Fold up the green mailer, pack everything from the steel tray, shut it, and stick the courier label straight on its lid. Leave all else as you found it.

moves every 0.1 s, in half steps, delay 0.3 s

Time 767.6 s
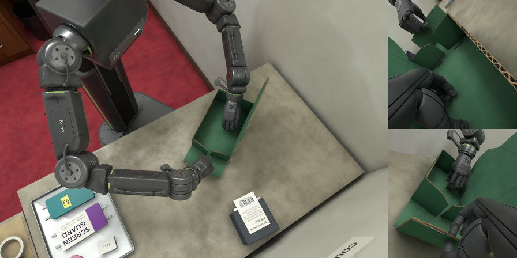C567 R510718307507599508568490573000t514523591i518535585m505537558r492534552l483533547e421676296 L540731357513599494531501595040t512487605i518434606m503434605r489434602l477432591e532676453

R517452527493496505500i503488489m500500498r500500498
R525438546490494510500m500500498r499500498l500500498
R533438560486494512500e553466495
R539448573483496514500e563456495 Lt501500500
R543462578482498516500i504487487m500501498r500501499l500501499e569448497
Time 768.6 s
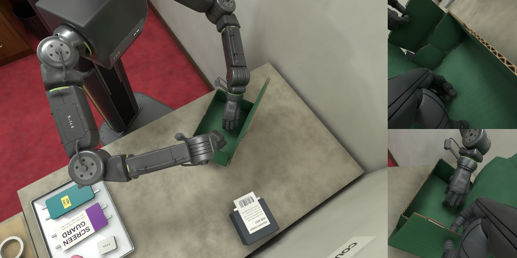C567 R519705325493599492565510575001t512524593i517537590m505538552r492535548l482534543e438664295 L540731357513599494531502595040t512487604i517434605m503434605r489434602l477432591e532676453

R513512522 Lt502501500
R506508505500502500500t504515490i505483482
Li502492500
hold
Rt504514491r500501500
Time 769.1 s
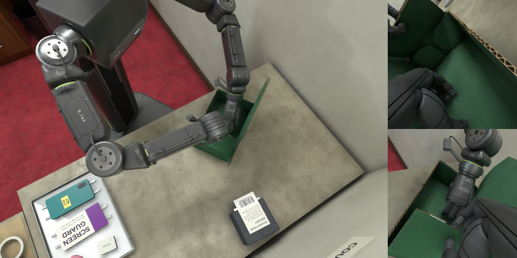C567 R524705334488598487564518575001t512526591i517539591m505538552r492535547l482535543e446661298 L540731358513599494531501595040t512486604i517434605m503434605r489434602l477432591e532676453

Rt503510494i504484488m500500501 Li502493501
Rt504508501i500496503m500497509r500498503 Lt502502501
Rt503490512i498517515m499505534r500495521l502494509 Li501493501
Rt500473513i499540514m497533549r498514548l502499532 Li501493501
Rt500466508i502546507m498548542r497549551l498523546
Rt500475502i501528500m499545522r497558533l491552535
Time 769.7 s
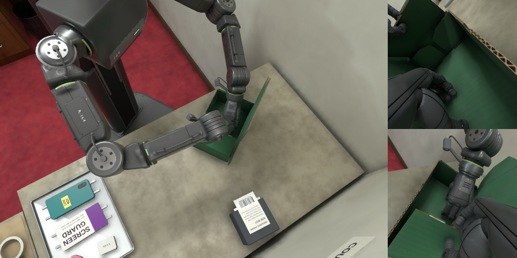C567 R524706334488598487564518574000t514525595i515542598m505534564r492532552l482533545e446661298 L540731357513599494531501595040t513487605i518434605m503434605r489434602l477432591e532676453

Rt499487498i502511498m500530505r500543508l492553512
R500502500t499494499i502505499m500517500r501516499l498530498 Lt502502500
Rm500517497r500505499l501512496 Li501493500
Rm500506499r500503499
R494492492501500494500i500501500m500500499l501503499
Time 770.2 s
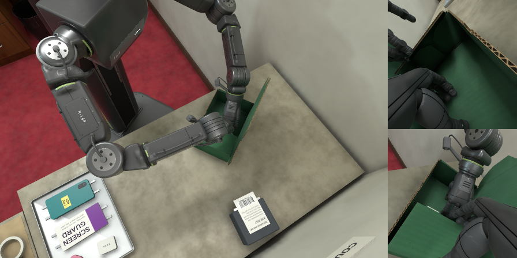C567 R524706334489599487565517574081t513490603i517588605m503586606r490587603l476582588e446662298 L540731357513599495531501595040t513487605i518434606m503434605r489434602l477432591e532676453

R485476479504498482500m500496501r500501500l500503498
R477460465507498473500i500494501m500491501r500494500l500497501
R470452455508498467500i500488501m500487501r500488500l500493504 Li500493501
R467454447510500469500i500486500m500488500r500488500l500490504
R462460436510500469500i500491500m500489500r500490500l499495502
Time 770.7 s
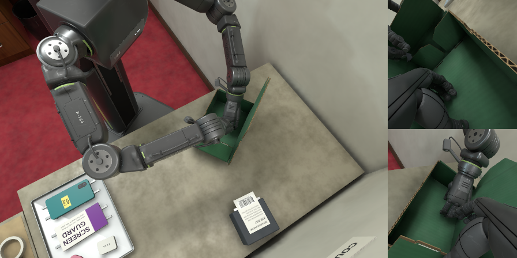C567 R522703331496599489565511575081t513489603i518587605m503589605r490589602l477585587e440661295 L540731357513599495531501595040t513487605i518434605m503434605r489434602l477432591e532676453

R458472427512500472500t500511503i500499500m500499500r500496500l500499501 Lt502502500i500493501
R452486419511500477500t500526504i499494501m500497500r500497500l500499500
R449498414510502483500t500501500i500499500m500498500
R449508411511504487500t500498499
R449514411510504490500t500498498m500498500r500499500 Li501493500
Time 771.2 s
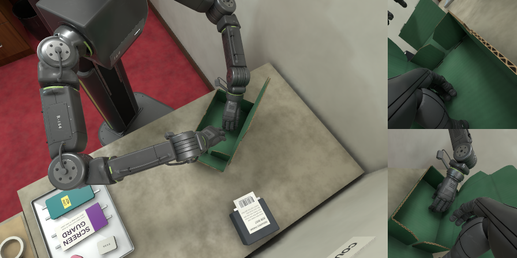C567 R515695318518598496565491575064t513499606i518574606m503577605r490575602l477577591e421660290 L540731357513599494531501595040t512487604i517434605m503434605r489434602l477432591e532676453

R450516413510504490500t500505500i500499500
R454528418512502489500t501516501i500491499m500495499e450498502 Lt502501500
R458544427515500487500t500499500i500501500m500499500e459506505
R467568443518498484500t500500499i500503500m500501500 Li501493501
R476584463519498482500
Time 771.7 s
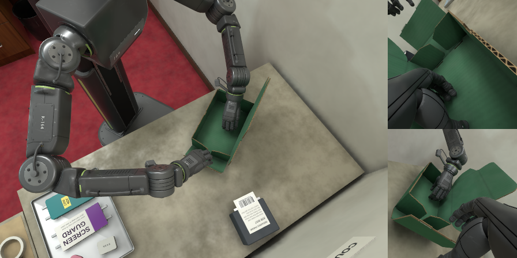C567 R504698300527596503566479572054t513504605i518570605m504573605r490574602l478573592e406660289 L540731357513599495531501595041t513488604i517434605m503434605r489434602l477432591e532676453

R496592498526496474500m500501500
R521592539537496462500t500505500i500496500m500498500
R545580571546498450500t500501500i499500500m499500500 Lt502500501
R560566585551500444500i500501500m500501500e546638575
R561544582544500451500m500501500e551632586
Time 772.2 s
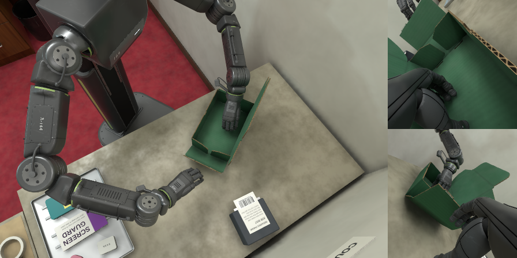C567 R501714295542588521558456568055t513505605i518572605m504573605r490574602l478573592e404669292 L540731357513599494531501595041t513488604i518435605m503434605r489434602l477432591e532676453

R554526577532498465500e550606580 Li501493501
R547500562518494480500
R543476550509488491500
R544462538502480499500i500494500
R542456529497476502500i500495500 Lt502500500
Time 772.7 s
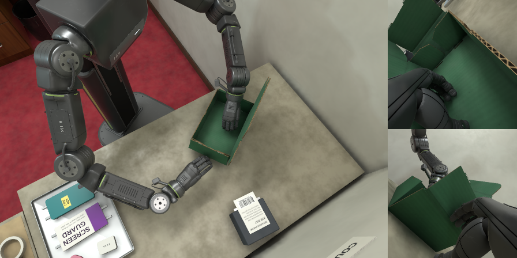C567 R513721311566561544538423551057t513506605i518578605m503573605r490574602l478573592e413693307 L540731357513599495531501595040t513487605i518435605m503434605r489434602l477432591e532676453

R542462529490474507500i500498500
R543470533483474514500
R545478539473476521500i500501500
R545490542463480527500
R538500537450490526500t500505500i500495500m500495500r500495500l499497500 Lt501500500
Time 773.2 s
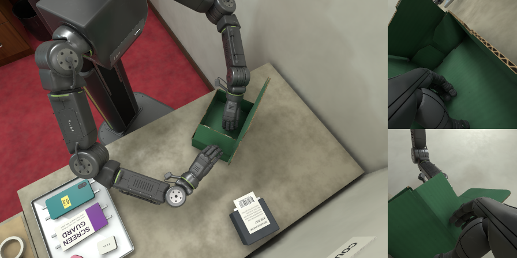C567 R522714319557564552531425558053t513506605i518570605m503573605r490574602l478573592e425690306 L540731357513599495531501595040t513487605i518435606m503434605r489434602l477432591e532676453

R528508522439502521500l499497500e515450470
R516510506443508513500i500495500m500495500r500495500l499498499
R506506498463508507500t499500500i500499500m500499500r500496500 Lt501500499
Rt500507500i500495500m500498500l500499498 Li501493500
Rt501517497i500490499m500496499
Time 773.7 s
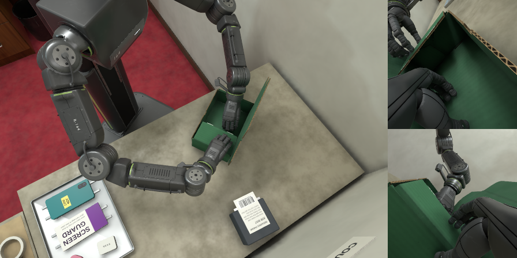C567 R529714324541587529537455581046t513510605i518568605m503568605r490569602l477569593e432681301 L540731357513599494531501595040t513487605i518434606m503434605r489434602l477432591e532676453

Rt502526494i499485498m500493499
Rt500498500i500499500m500499500 Lt500500501
Rt500494501
Rt500492501i500505501 Lt500499501i501493501
R501502502i500504500
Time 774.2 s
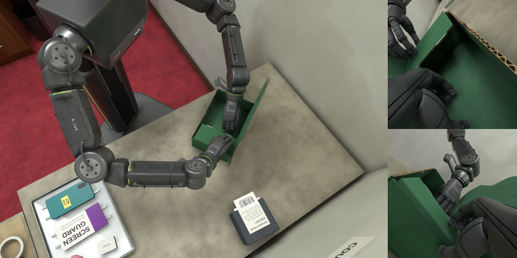C567 R529715323540589522539462584031t513519604i517561605m503563604r490566602l477568591e431679300 L540731357513599494531502595041t513488604i518434605m503434605r489434602l477432591e532676453

Rt500499500i500502500
Rt500501500 Li501494501
R501506502497500502500 Lt499500500
R502514506484504509500
R504524509473508517500i501499500 Li501494501
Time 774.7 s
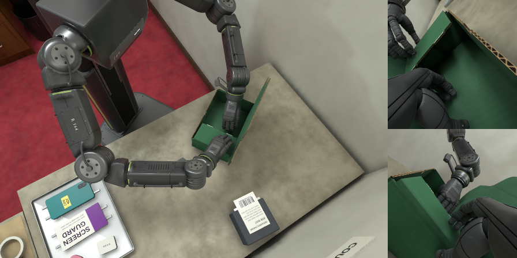C567 R529714324541589522539462584042t513512605i517567605m503565605r490566602l477568591e431679300 L540731357513599495531501595040t513487604i518434605m503434605r489434602l477432591e532676453

R504532509467510519500
R502536506467510519500t500504500i501500500m500497500r500496500l500496500
R500536503468510518500t500506499i500497500m500499500r500495500l500495500
R497538500470510516500t500508499i499496500m500498500
R498540501471508508500t500507499i499495500m500498500r500497500l500497500
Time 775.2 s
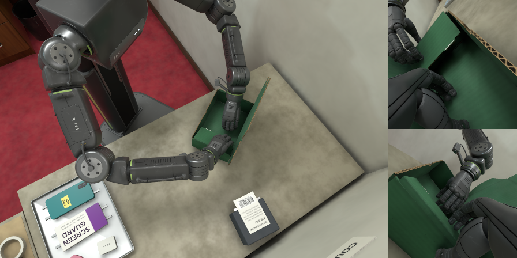C567 R529719325532595505546480586040t513513605i518567605m503565605r490566602l477567591e433677299 L540731357513599494531501595040t513487604i517434606m503434605r489434602l477432591e532676453

R498544504476506500500m500497500r500497500l500498500
R498540504483504493500t501506499i500495499m500496499l500497500
R498532501490502493500t501508499m500496500r500497500
R498520497497500492500t502510499i500495500l500498500 Lt499500501
R495512493502498496500t502510498m500497500
